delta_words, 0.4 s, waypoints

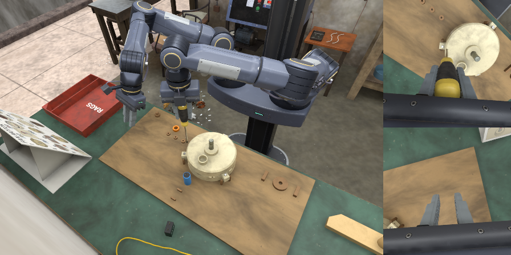R -268 627 601, -24 94 -25, -72 0 69, 24. L -62 550 545, 0 100 0, 100 0 -1, 29. Base. Camera 1673, -5 75 66, 100 7 0

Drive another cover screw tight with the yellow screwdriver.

R right 0 L right 58 up 4 away 29 ccw 52 close 29 B500500500
